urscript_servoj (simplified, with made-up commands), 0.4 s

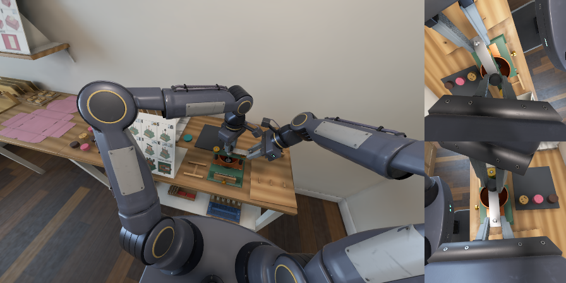R joints -14 17 -2 107 19 54 -88, 414 -52 181, 0 58 -82, 100 -1 0, 24. L joints -7 31 37 93 -33 79 -66, 415 34 194, 0 0 -100, -87 50 1, 28. Torso joints 498. Base. Camera 47 18 658, 63 16 -76, 24 -97 0
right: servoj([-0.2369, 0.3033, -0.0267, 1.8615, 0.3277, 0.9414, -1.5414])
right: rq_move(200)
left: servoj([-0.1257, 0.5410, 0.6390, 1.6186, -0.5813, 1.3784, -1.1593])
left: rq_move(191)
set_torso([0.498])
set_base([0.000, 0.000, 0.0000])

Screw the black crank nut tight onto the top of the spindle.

right: servoj([-0.2372, 0.3042, -0.0261, 1.8586, 0.3252, 0.9439, -1.5441])
right: rq_move(207)
left: servoj([-0.0192, 0.5977, 0.8136, 1.6156, -0.6675, 1.4354, -1.8787])
left: rq_move(209)
